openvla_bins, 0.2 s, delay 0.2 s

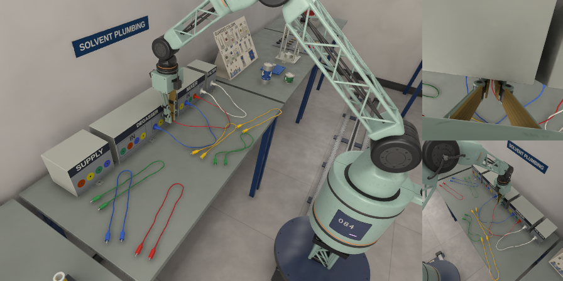R -193 -111 1289, -6 76 65, 52 -53 67, 12. Camera 1651, 5 -76 -65

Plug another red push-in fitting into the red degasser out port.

128 128 128 128 128 128 44
